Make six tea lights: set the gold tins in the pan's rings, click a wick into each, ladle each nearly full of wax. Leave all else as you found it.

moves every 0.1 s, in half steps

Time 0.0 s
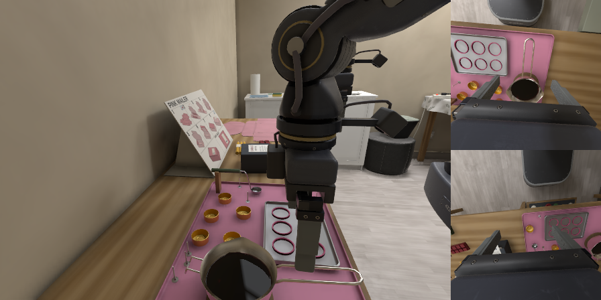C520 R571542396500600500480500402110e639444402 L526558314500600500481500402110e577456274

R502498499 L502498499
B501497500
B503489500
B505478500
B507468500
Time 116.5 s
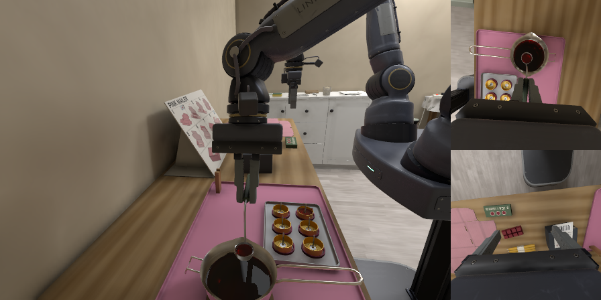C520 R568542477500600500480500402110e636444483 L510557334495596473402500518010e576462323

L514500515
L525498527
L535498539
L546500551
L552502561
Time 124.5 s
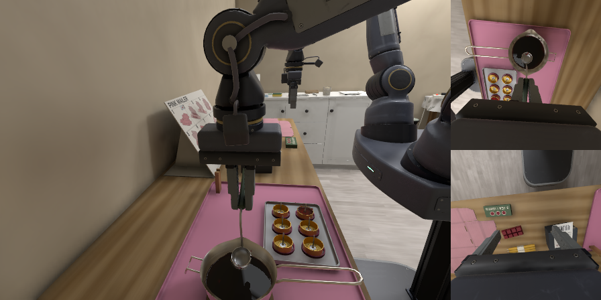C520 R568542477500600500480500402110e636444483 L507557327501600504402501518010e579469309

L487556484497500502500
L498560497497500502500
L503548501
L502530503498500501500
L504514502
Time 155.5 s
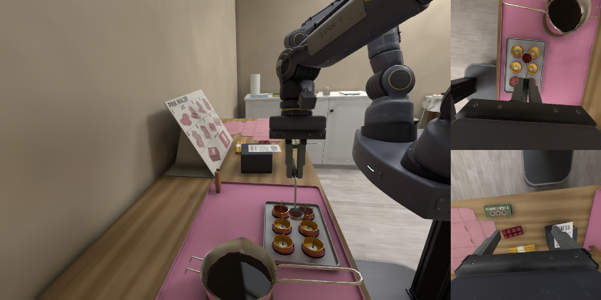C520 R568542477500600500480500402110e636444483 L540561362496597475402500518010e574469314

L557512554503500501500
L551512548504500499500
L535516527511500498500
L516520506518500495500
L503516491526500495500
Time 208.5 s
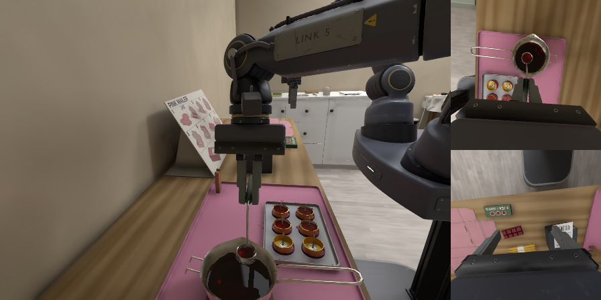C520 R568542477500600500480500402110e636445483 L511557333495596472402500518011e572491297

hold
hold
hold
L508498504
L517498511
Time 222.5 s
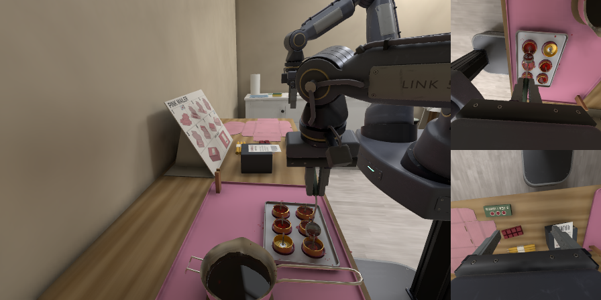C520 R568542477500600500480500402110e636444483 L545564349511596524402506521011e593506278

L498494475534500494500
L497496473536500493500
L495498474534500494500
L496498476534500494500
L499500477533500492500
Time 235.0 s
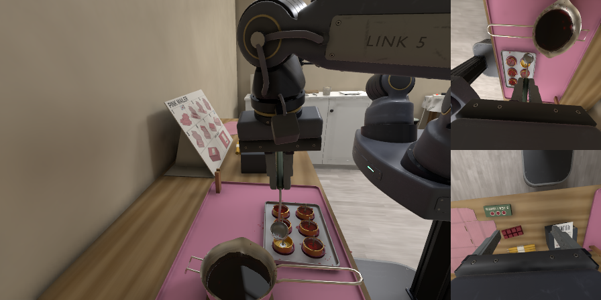C520 R568542477500600500480500402110e636445483 L522551334511598519403507522011e585503283

L423504455478500507500
L427514457483500504500
L442532466485500503500
L465550480488500503500
L486560493489500505500e485532503
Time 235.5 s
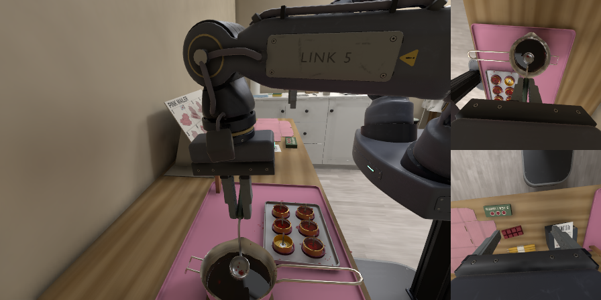C520 R568542477500600500480500402110e636444483 L506559325508600504402507521011e573504290

L498562501491500504500
L503552505492500503500
L502536503494500502500
L502518503
hold
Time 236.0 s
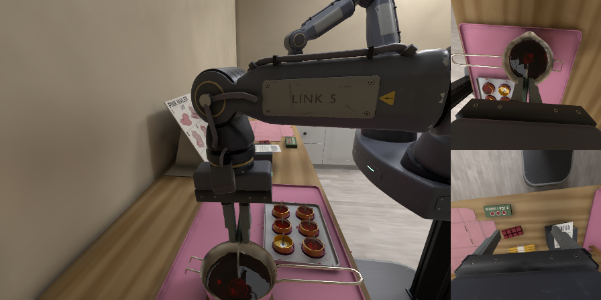C520 R568542477500600500480500402110e636444483 L506570326506600499402507520011e572509290

L503492501
L503482501
L501472502
L501466502
L502464503497500499500
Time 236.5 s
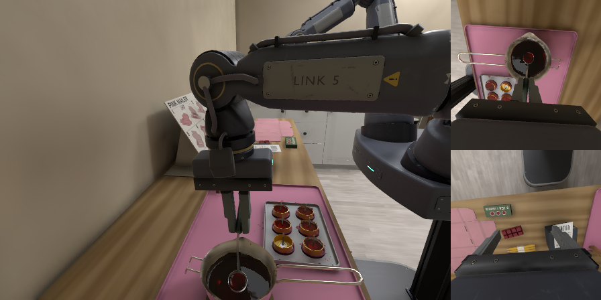C520 R568542477500600500480500402110e636444483 L506564326506600498402507520011e572506291

L507466507491500501500e496486508
L512474518483500504500e493478514
L515480526474500505500e488470522
L517484530471500507500e482472526
L516486528473500506500
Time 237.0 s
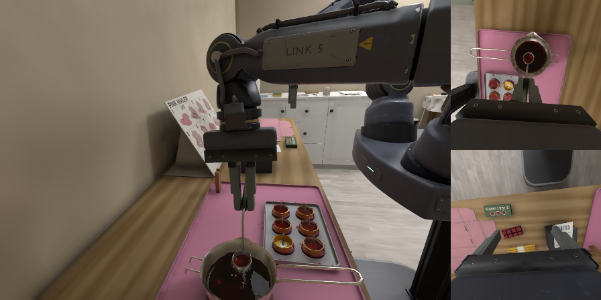C520 R568542477500600500480500402110e636444483 L509559331503598481402507519011e570499295

L512490518481500503500
L508494512489500502500
L503496505496500501500
hold
hold
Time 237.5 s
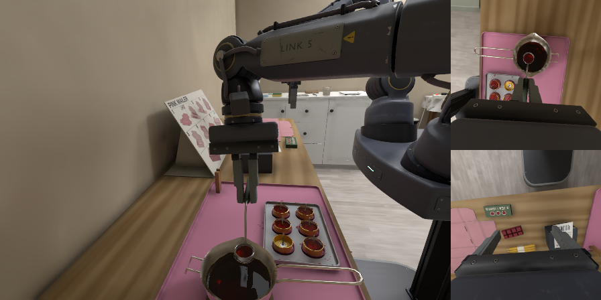C520 R568542477500600500480500402110e636444483 L510557334502596471402507518011e567497298

hold
hold
hold
hold
hold
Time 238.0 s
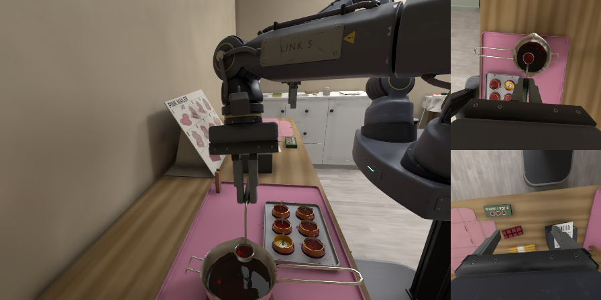C520 R568542477500600500480500402110e636444483 L510557334502596471402507518011e568497298

L509498506
L514498515e502486506
L525498527e504474509
L535498539502500499500e502476511
L545500550503500501500e498488508
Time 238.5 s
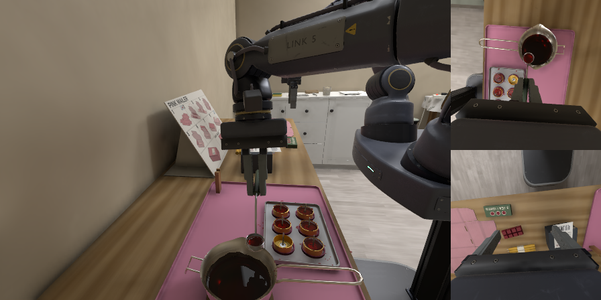C520 R568542477500600500480500402110e636444483 L515557339502596471402507518011e568492300

L553506559503500501500e494496509
L555512562e487502513
L553518563503500498500e484506515
L550522558e481510515
L543522548504500499500
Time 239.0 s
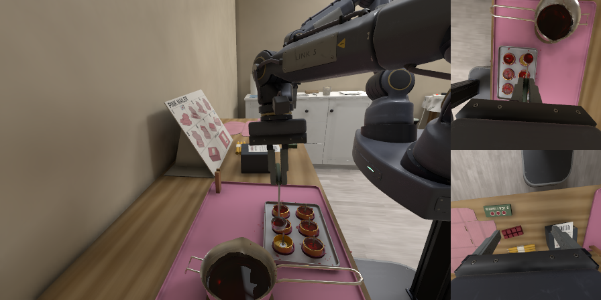C520 R568542477500600500480500402110e636445483 L530562357502596474402507519011e565493303

L529522529511500498500
L514522507518500495500
L504516492526500495500
L498508487528500496500
L498498482532500494500e539530450
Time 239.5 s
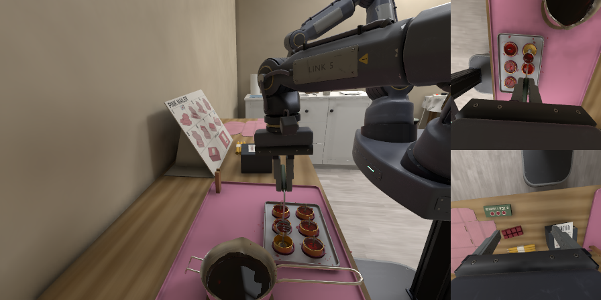C520 R568542477500600500480500402110e636444483 L532567358505599491402507520011e569498297

L498490479533500492500e544534447
L497488478534500494500e544532454
L496488476534500494500e544538457
L496488476534500494500
L496490476536500493500
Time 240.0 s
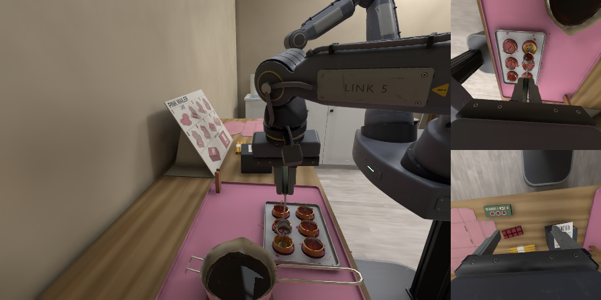C520 R568542477500600500480500402110e636444483 L531564352511596524403506522011e581507284

L496494476536500493500
L498496475534500494500
L498496475534500494500
L498498475533500492500e522558486
L496500476533500492500
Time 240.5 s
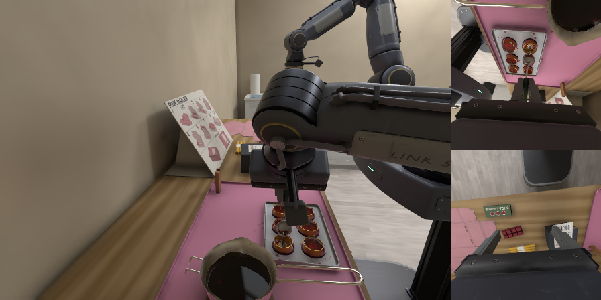C520 R568542477500600500480500402110e636444483 L530563344517580557403504524011e590521278

L496504476533500492500
L498504479527500494500
L500502486519500497500
L501500494509500499500
hold
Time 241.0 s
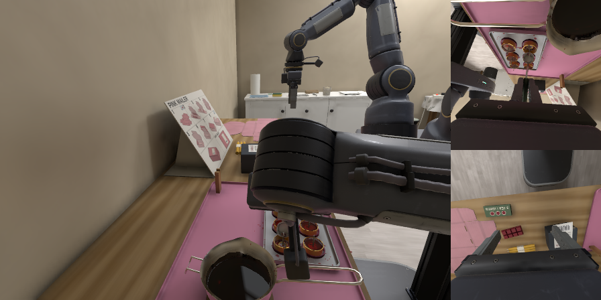C520 R568542477500600500480500402110e636444483 L529564340520567571403503524011e593531277

hold
hold
hold
hold
hold
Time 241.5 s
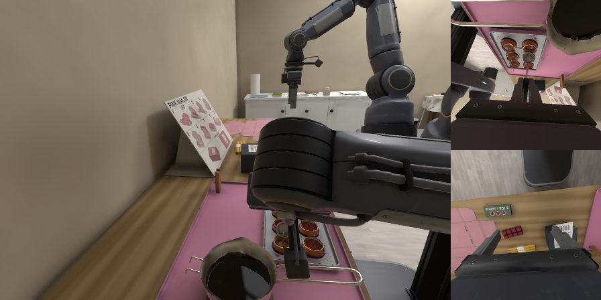C520 R568542477500600500480500402110e636444483 L529564340520567571403503524011e593531277

hold
hold
hold
hold
hold
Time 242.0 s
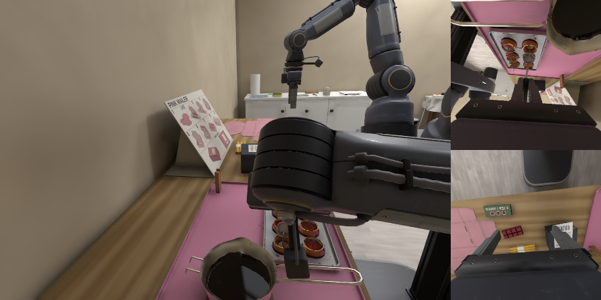C520 R568542477500600500480500402110e636444483 L529564340520567571403503524011e593531277

L503490508489500502500
L504484517479500504500
L506478524470500505500
L506476524468500506500e486442507
L503466519471500507500e483442511
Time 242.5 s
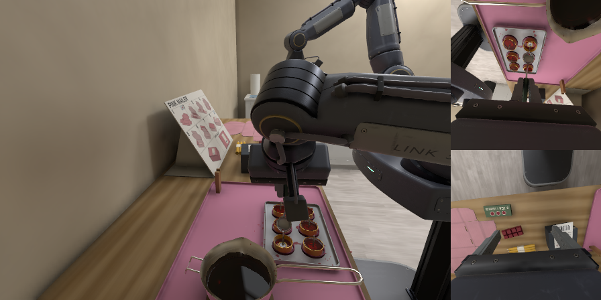C520 R568542477500600500480500402110e636445483 L529560344517581556403504523011e590520278

L497456509474500505500e481444515
L476456485474500505500e473448520
L455464460474500505500
L443476446473500506500
L437486441471500507500
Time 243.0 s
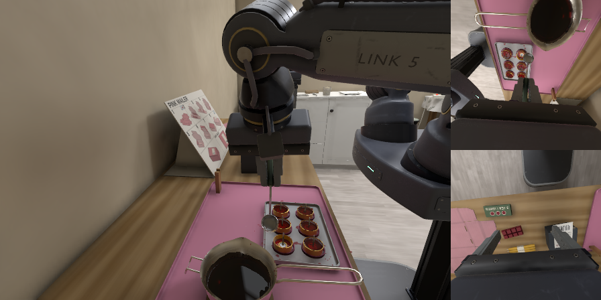C520 R568542477500600500480500402110e636444483 L519550336513594532403505522011e583506283

L436498439470500505500
L440510441470500505500e462490530
L454530456473500506500
L471552474478500507500
L487566492480500506500
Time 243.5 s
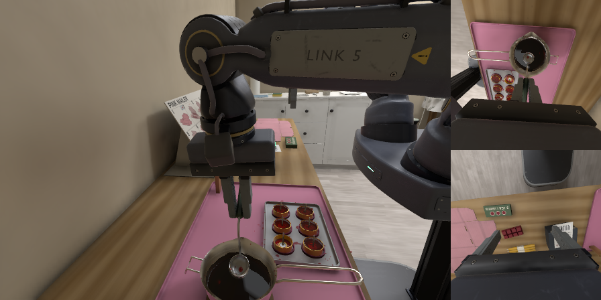C520 R568542477500600500480500402110e636444483 L507557324509599510402506521011e574504290

L499568506483500504500e486524504
L501556509485502503500e489520505
L502538506489502502500e492516503
L503516505e496510501
L504502502e500502500
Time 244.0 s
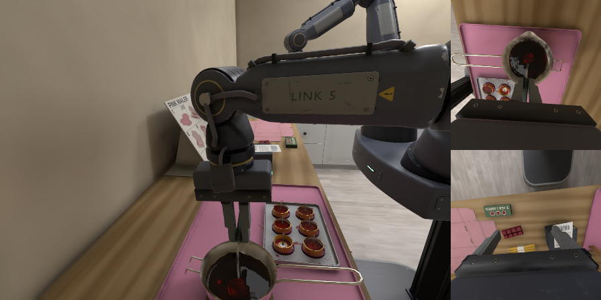C520 R568542477500600500480500402110e636444483 L506570326507600498402507521011e572508291

L503492501
L503484501
L503474501
L503466501
L502464503498498501500
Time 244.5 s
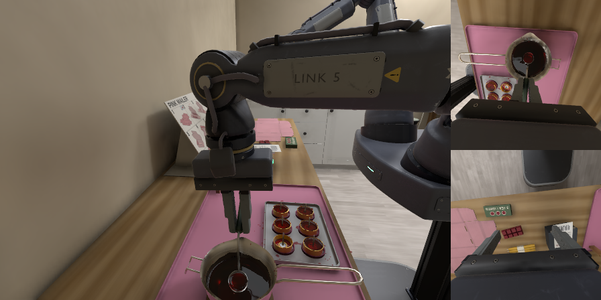C520 R568542477500600500480500402110e636445483 L506564326506600498402507520011e572505291

L504466509492500503500
L510472519483500504500
L518480527474500505500e485474522
L516484528470500505500e482476526
L515488526474500505500e480480528
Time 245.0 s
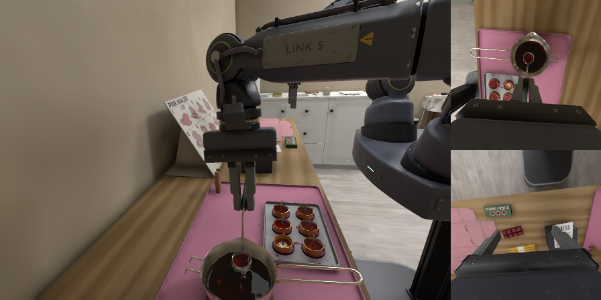C520 R568542477500600500480500402110e636444483 L509558332502598478402507519011e570498296

L512490518481500503500
L508494512489500502500
L506496506496500501500
L503498501
hold
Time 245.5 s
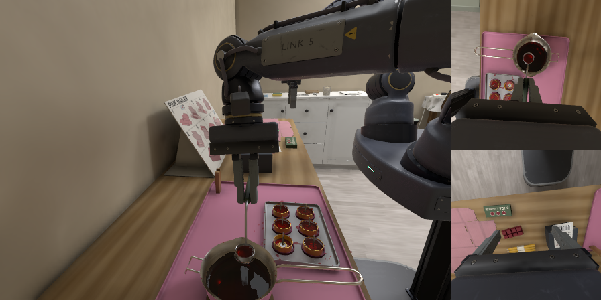C520 R568542477500600500480500402110e636444483 L510557334502596471402507518011e568495299

hold
hold
hold
hold
hold
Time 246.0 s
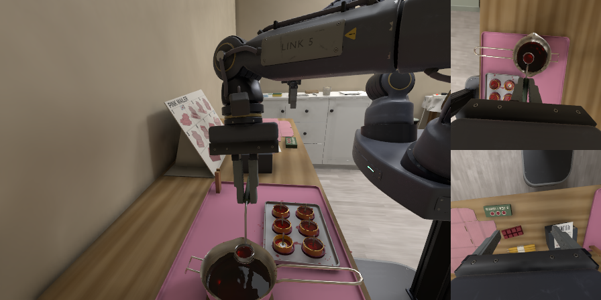C520 R568542477500600500480500402110e636444483 L510558334502596471402507518011e568495299

hold
L507498507
L514498515
L525496527
L534496537
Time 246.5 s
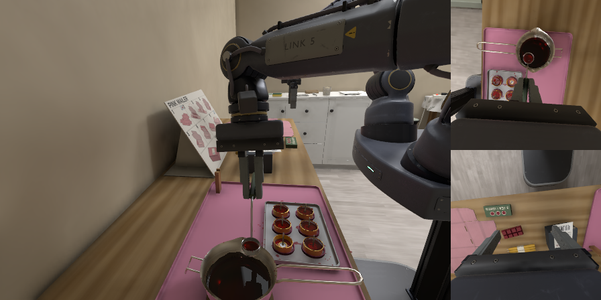C520 R568542477500600500480500402110e636444483 L514557338501596471402507518011e568494299

L545500550502500499500e496498505
L554506560e491502508
L555514562503500501500e488506510
L552518561e484508513
L550522558503500498500e480510518
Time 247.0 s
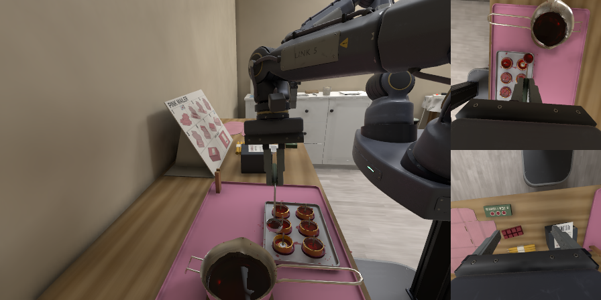C520 R568542477500600500480500402110e636444483 L526560352501596473402506519011e565494302

L545522550505500497500e483512514
L529522529511500498500e495518496
L514522507518500498500
L504516492526500495500
L498508487529500493500
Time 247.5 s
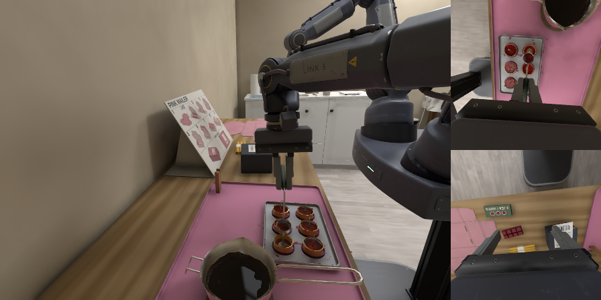C520 R568542477500600500480500402110e636444483 L532566359504599486402507520011e566499299

L498498482532500494500
L498490479534500494500e547532448
L497486478534500494500e544536454
L497488478533500492500e540536462
L496490476534500494500e541540464
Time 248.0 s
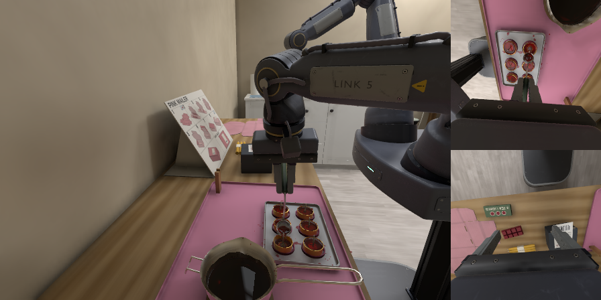C520 R568542477500600500480500402110e636445483 L531564353510598517403506522011e579508286

L496492476534498494500e539544468
L498492475534498494500e536550471
L498494475536500493500
L495498474536502493500
L495500474534500494500
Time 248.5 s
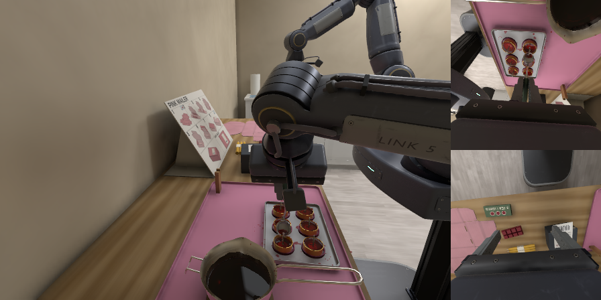C520 R568542477500600500480500402110e636444483 L530563345516584552403504523011e588521279

L498500475534500494500
L499502477533500492500
L498502479527500494500
L498502487519500497500
L501500494
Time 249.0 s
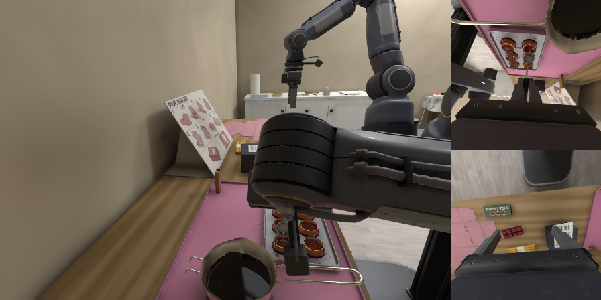C520 R568542477500600500480500402110e636444483 L529564340519568571403502524011e592532277

L502498499502500499500
hold
hold
hold
hold
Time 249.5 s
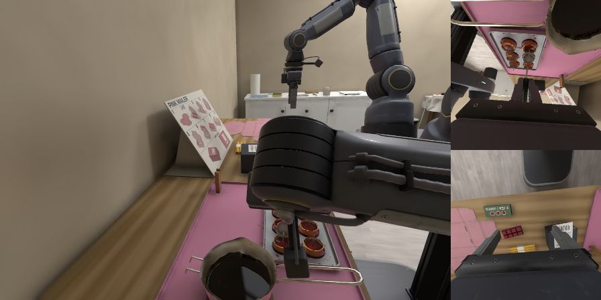C520 R568542477500600500480500402110e636444483 L529564340519568571403503524011e592532277

hold
hold
hold
hold
hold
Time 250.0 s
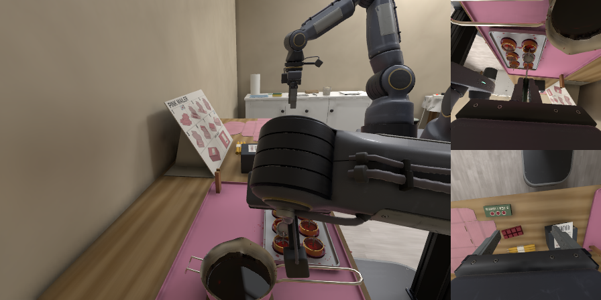C520 R568542477500600500480500402110e636444483 L529564340519568571403503524011e592532277

hold
hold
hold
hold
hold
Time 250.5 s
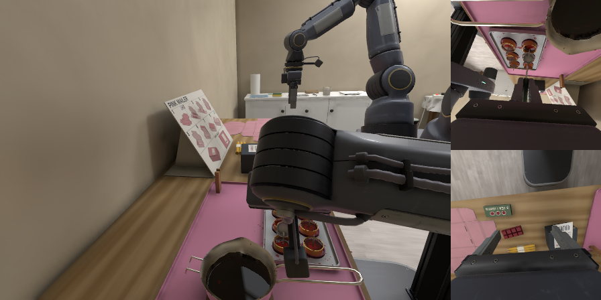C520 R568542477500600500480500402110e636444483 L529564340519568571403503524011e592532277

hold
hold
hold
L504492509489500502500
L507484517479500504500e491472501
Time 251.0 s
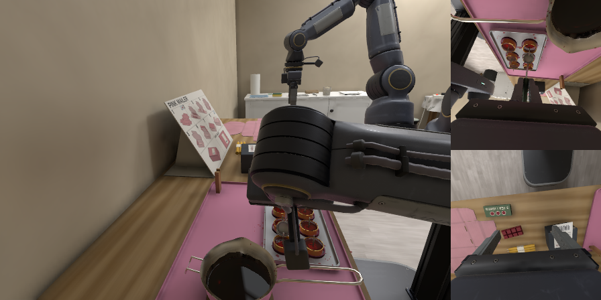C520 R568542477500600500480500402110e636444483 L529563341519572567403503524011e592531277

L506480524471500507500
L505476526468500506500
L503466519470500505500
L496458508474500505500
L476458482476500504500
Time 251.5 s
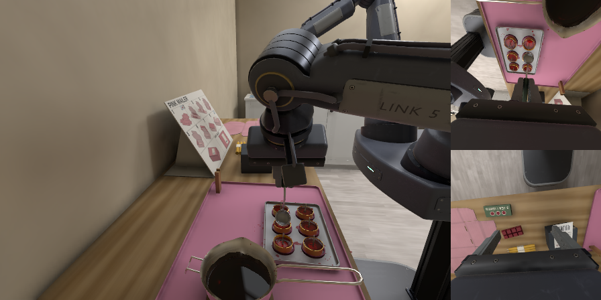C520 R568542477500600500480500402110e636445483 L528555345515588545403505523011e587515279

L455464460474500505500
L442474447473500506500e465460527
L440486441473500506500e465472527
L438498438471500507500e464480529
L440510441473500506500e464488529
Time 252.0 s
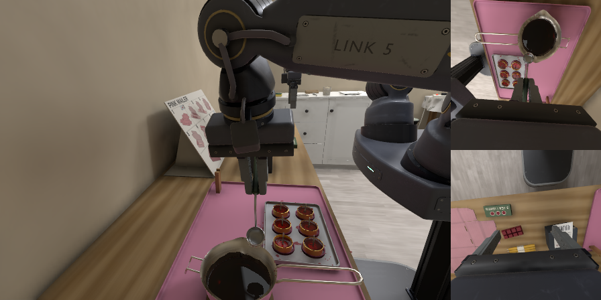C520 R568542477500600500480500402110e636445483 L512551329511597521402506521011e578505286

L453532454477500505500e473498520
L470550472479500504500e482512512
L486564490479500504500e487518506
L499568506483500504500e489524502
L503554508488502503500
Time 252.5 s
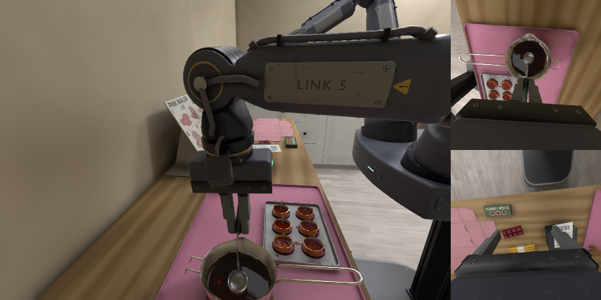C520 R568542477500600500480500402110e636444483 L506566325508600504402507520011e573508290

L504538507492500503500
L503516505497500502500
L503504501498500501500
L503492501
L503484501
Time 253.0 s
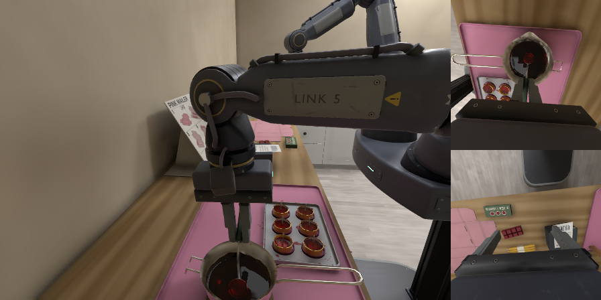C520 R568542477500600500480500402110e636444483 L506569325507600501402506520011e572509290

L501472502
L501464502
L505464504496500501500
L508466509491500501500
L510474519482500505500e491476515
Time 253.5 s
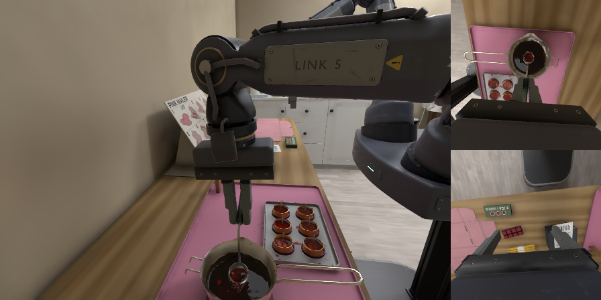C520 R568542477500600500480500402110e636444483 L507561326506600498402507520011e573504291

L514480529473500506500e484476523
L517486530470500505500
L516488528472500504500
L513492520479500504500
L508494512488500503500
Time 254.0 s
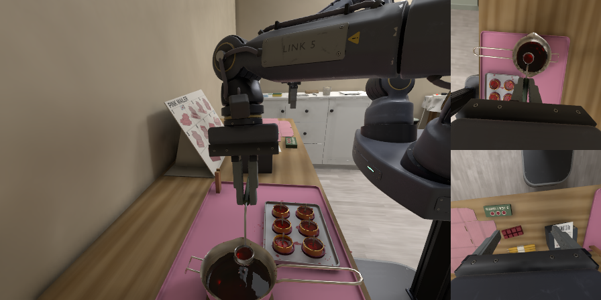C520 R568542477500600500480500402110e636444483 L510558333501596472402507518011e568497298

hold
hold
hold
hold
hold
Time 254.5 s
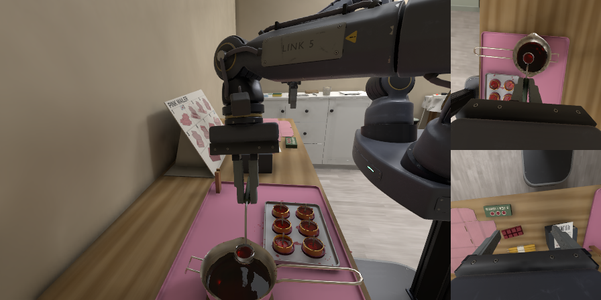C520 R568542477500600500480500402110e636444483 L510558333501596471402507518011e568497298

hold
hold
hold
hold
hold
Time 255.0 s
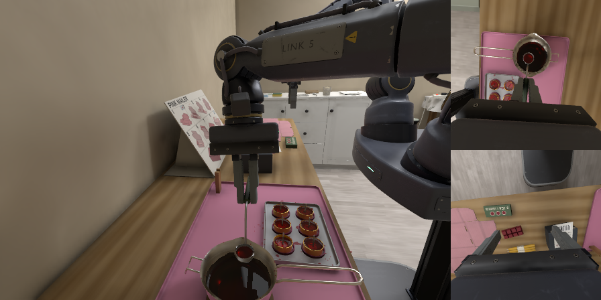C520 R568542477500600500480500402110e636444483 L510558333501596471402507518011e568497298

L507498507
L514498515e500486507
L525498527e502474511
L535498539
L546500551502500499500
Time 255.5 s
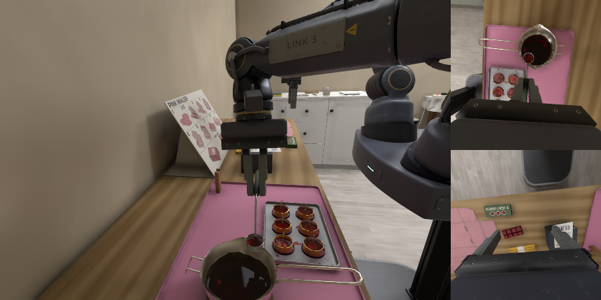C520 R568542477500600500480500402110e636444483 L516558340501596471402507518011e568493300

L553504559
L556512564503500498500e489502512
L553518563e483510514
L550522558503500501500e479514516
L545522550504500499500
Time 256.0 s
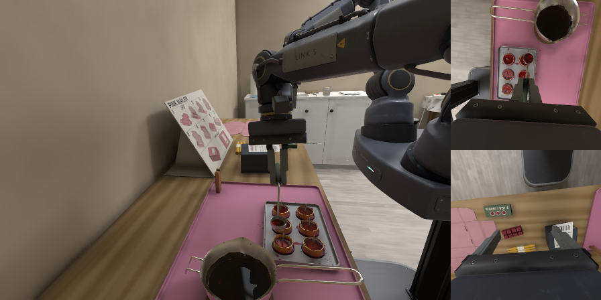C520 R568542477500600500480500402110e636444483 L530562357501596474402506519011e565493303

L530522531512500497500
L513522508518500495500
L504516492524500496500
L500508486528500496500
L498498482532500494500
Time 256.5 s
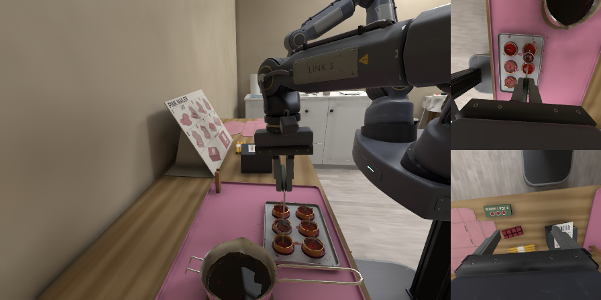C520 R568542477500600500480500402110e636444483 L532567358505600491402507520011e569498296

L496490479533500492500e544532450
L497488478534500494500e545538451
L497488478534500494500e544542454
L496488476534500494500
L496492476534500494500
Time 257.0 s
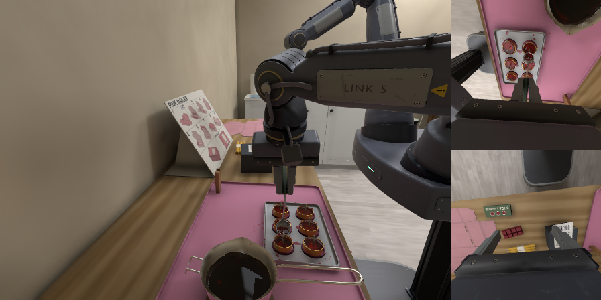C520 R568542477500600500480500402110e636445483 L531564352511596524403506522011e581508284

L498494475534500494500
L498494475533500492500
L498496475535500491500
L498500475535500491500
L495500474534500494500e519560490
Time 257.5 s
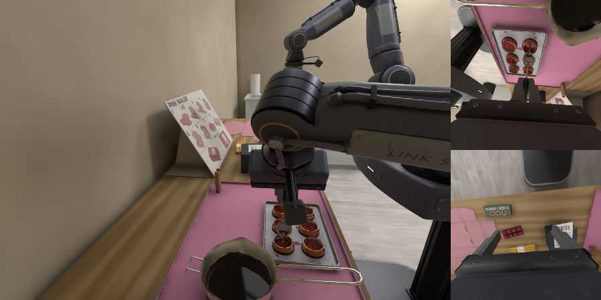C520 R568542477500600500480500402110e636445483 L530563344517580557403504524011e590521278

L496502476533500495500
L500502481527500494500
L500502486518500495500
L500500493509500499500
hold
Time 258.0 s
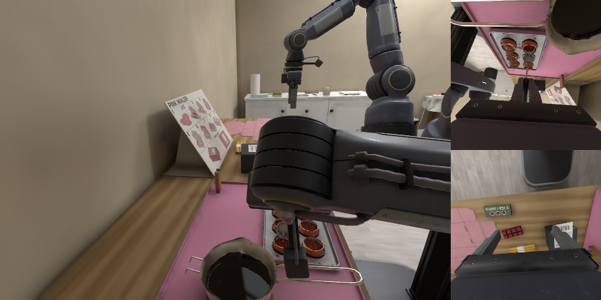C520 R568542477500600500480500402110e636445483 L529564340519568571403502524011e592531277

L501498502500500500500
hold
hold
hold
hold
